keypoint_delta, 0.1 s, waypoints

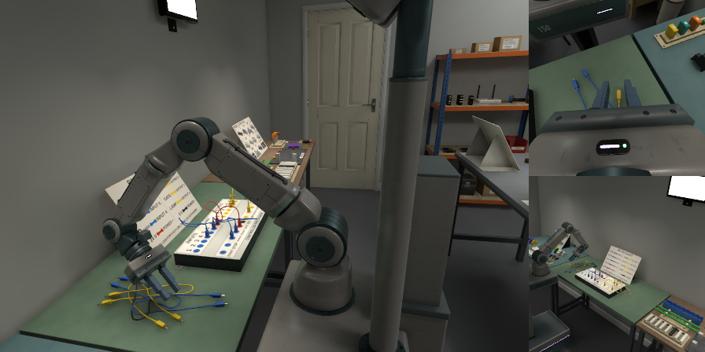R -274 550 697, 64 66 -39, -51 0 -86, 27. Base. Camera 639, -1 32 95, 100 5 0

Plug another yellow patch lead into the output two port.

R498554508507488490505489492 B500500500
